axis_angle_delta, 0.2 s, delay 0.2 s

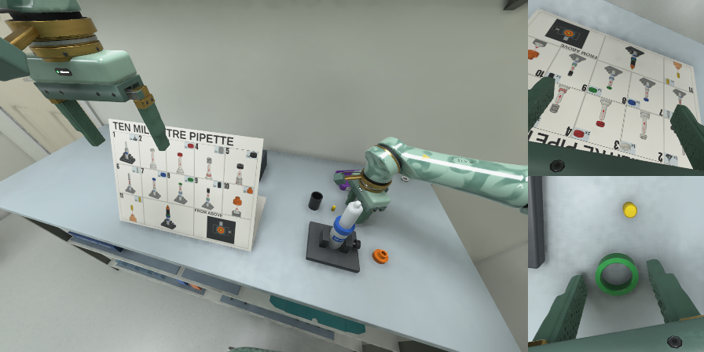R 526 -238 25, 0 -1 -100, 98 21 0, 58. L 414 261 320, 0 0 -100, 1 100 0, 110. Base. Camera 187 8 484, 71 7 -70, 10 -99 0

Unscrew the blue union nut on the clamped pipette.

right position: -0.7 0.6 6.1; rotation: 0.00 0.00 -1.00 46.0
left position: 0.0 0.0 0.0
